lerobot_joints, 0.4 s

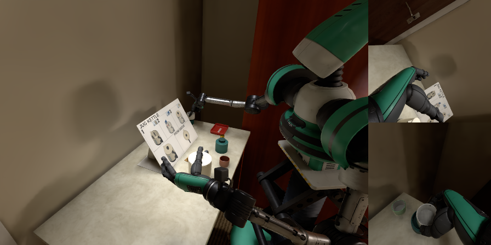R joints 15 49 9 68 7 -65 101, 462 -720 89, 45 -13 -88, -27 -96 0, 38, tips 15 10 124, 15 80 125, 6 45 63, -10 42 56, -22 42 51. L joints 9 16 10 119 77 -57 62, 504 140 345, 15 -98 14, -96 -11 27, 96, tips 15 12 123, 21 -106 124, 4 -106 125, -13 -107 122, -28 -104 102. Torso joints 285. Base. Camera 484 609 705, 2 -89 -46, -100 -1 -2
{"right_j1.pos": 14.5, "right_j2.pos": 49.2, "right_j3.pos": 9.5, "right_j4.pos": 68.1, "right_j5.pos": 7.3, "right_j6.pos": -65.1, "right_j7.pos": 100.8, "right_grip.pos": 40, "right_thumb_x.pos": 14.6, "right_thumb_y.pos": 9.5, "right_thumb_z.pos": 124.3, "right_index_x.pos": 14.6, "right_index_y.pos": 80.4, "right_index_z.pos": 125.3, "right_middle_x.pos": 6.3, "right_middle_y.pos": 44.7, "right_middle_z.pos": 62.9, "right_ring_x.pos": -10.5, "right_ring_y.pos": 42.0, "right_ring_z.pos": 56.2, "right_little_x.pos": -22.0, "right_little_y.pos": 42.0, "right_little_z.pos": 50.8, "left_j1.pos": 9.3, "left_j2.pos": 15.7, "left_j3.pos": 9.5, "left_j4.pos": 118.8, "left_j5.pos": 76.9, "left_j6.pos": -57.5, "left_j7.pos": 62.3, "left_grip.pos": 100, "left_thumb_x.pos": 15.1, "left_thumb_y.pos": 12.0, "left_thumb_z.pos": 123.1, "left_index_x.pos": 21.1, "left_index_y.pos": -105.6, "left_index_z.pos": 124.2, "left_middle_x.pos": 4.0, "left_middle_y.pos": -106.2, "left_middle_z.pos": 125.3, "left_ring_x.pos": -12.6, "left_ring_y.pos": -106.9, "left_ring_z.pos": 121.5, "left_little_x.pos": -28.1, "left_little_y.pos": -104.4, "left_little_z.pos": 102.2, "t1.pos": 284.8, "forward.pos": 0.0, "left.pos": 0.0, "turn_left.pos": 0.0}

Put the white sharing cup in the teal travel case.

{"right_j1.pos": 18.5, "right_j2.pos": 48.7, "right_j3.pos": 7.4, "right_j4.pos": 64.2, "right_j5.pos": 6.4, "right_j6.pos": -63.8, "right_j7.pos": 100.2, "right_grip.pos": 24, "right_thumb_x.pos": 15.2, "right_thumb_y.pos": 24.2, "right_thumb_z.pos": 122.8, "right_index_x.pos": 16.0, "right_index_y.pos": 65.6, "right_index_z.pos": 123.6, "right_middle_x.pos": 6.3, "right_middle_y.pos": 44.8, "right_middle_z.pos": 62.8, "right_ring_x.pos": -10.7, "right_ring_y.pos": 42.2, "right_ring_z.pos": 56.1, "right_little_x.pos": -21.3, "right_little_y.pos": 41.2, "right_little_z.pos": 51.3, "left_j1.pos": 9.3, "left_j2.pos": 15.7, "left_j3.pos": 9.5, "left_j4.pos": 118.8, "left_j5.pos": 76.9, "left_j6.pos": -57.5, "left_j7.pos": 62.3, "left_grip.pos": 100, "left_thumb_x.pos": 15.0, "left_thumb_y.pos": 12.0, "left_thumb_z.pos": 123.1, "left_index_x.pos": 21.1, "left_index_y.pos": -105.6, "left_index_z.pos": 124.2, "left_middle_x.pos": 4.0, "left_middle_y.pos": -106.2, "left_middle_z.pos": 125.3, "left_ring_x.pos": -12.6, "left_ring_y.pos": -106.9, "left_ring_z.pos": 121.5, "left_little_x.pos": -28.1, "left_little_y.pos": -104.4, "left_little_z.pos": 102.2, "t1.pos": 284.8, "forward.pos": -0.1, "left.pos": 0.0, "turn_left.pos": 0.0}
